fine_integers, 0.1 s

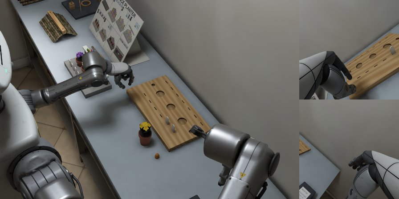R 496 -459 515, 0 0 -100, 100 0 0, 104, tips 9 -10 133, 25 112 135, 7 113 135, -11 113 131. L 644 266 152, 18 -2 -98, -97 13 -18, 6, tips 16 -34 134, 17 -67 136, 7 -47 81, -11 -43 71. Base. Camera -15 -723 1327, 43 53 -73, 79 -61 2
49599,-45941,51471,-22204,-22193,12,10370,876,-995,13308,2490,11223,13492,653,11267,13535,-1139,11307,13135,64382,26559,15171,-19843,22656,-2039,605,1591,-3449,13410,1689,-6656,13552,663,-4692,8051,-1103,-4316,7144,0,0,0

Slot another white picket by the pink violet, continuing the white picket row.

49599,-45939,51465,-22213,-22193,-1,10370,877,-993,13308,2491,11221,13493,654,11266,13535,-1140,11305,13136,66260,21401,15191,-19832,22728,-1978,590,1577,-3462,13409,1647,-6695,13596,658,-4697,8066,-1108,-4404,7082,11,0,-2
